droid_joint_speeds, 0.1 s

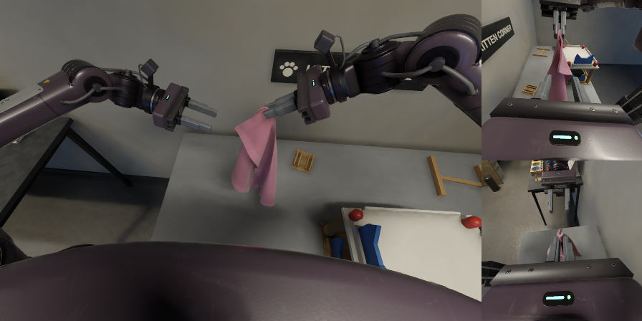R joints 72 54 -58 114 -60 22 68, 460 -27 556, 3 82 -58, 100 -4 0, 6. L joints 66 68 -72 104 -41 53 48, 461 119 510, -10 -95 -28, -99 11 0, 41. Torso joints 942. Base. Camera 125 8 878, 52 5 -85, 10 -100 0

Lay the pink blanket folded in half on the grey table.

[0.00, 0.00, 0.00, 0.00, 0.00, 0.00, 0.00, 0.94, 0.18, -0.36, -0.19, -0.33, -0.25, 0.17, -0.32, 0.65, 0.000, 0.000, 0.000, 0.00]
